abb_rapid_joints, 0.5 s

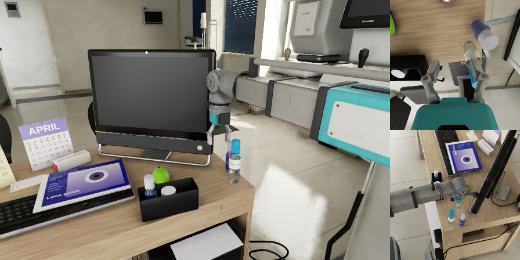R joints -4 96 96 1 -90 11, 721 53 144, 0 1 -100, -11 -99 -1, 50. Torso joints 589. Camera 134 418 465, 84 -40 -38, -43 -90 -1
MoveAbsJ [-4.3,96.3,96.3,0.7,-90.0,10.9], vmax, fine, tool0;
g_MoveTo 50.3;
Set_torso [589.4];

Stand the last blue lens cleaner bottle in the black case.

MoveAbsJ [0.8,103.7,103.7,0.3,-89.9,5.7], vmax, fine, tool0;
